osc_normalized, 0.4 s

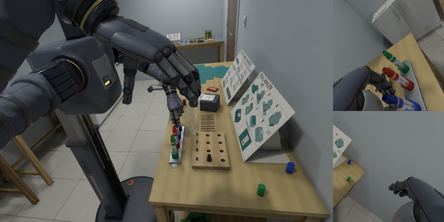R 409 -380 519, 0 0 -100, 100 0 0, 96, tips 15 -12 123, 21 106 124, 4 106 125, -13 107 122, -28 104 102. L 360 100 132, 11 -5 -99, -23 97 -7, 16, tips 14 -32 124, 24 -62 125, 6 -64 126, -10 -43 56, -22 -42 51. Base. Camera 475 -653 657, -17 84 -52, 98 12 -13

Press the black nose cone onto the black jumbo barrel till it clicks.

[0.000, 0.000, 0.000, 0.000, 0.000, 0.000, -1.00, 0.000, 0.000, 0.000, 0.000, 0.000, 0.000, 0.000, 0.000, 0.000, 0.000, 0.000, 0.000, 0.000, 0.000, 0.000, -0.002, 0.000, 0.101, 0.000, 0.000, 0.000, 0.62, 0.000, 0.000, 0.000, 0.000, -0.012, 0.000, 0.000, 0.000, 0.000, 0.001, 0.010, 0.012, -0.003, 0.006, 0.007, 0.000, 0.000, 0.000]
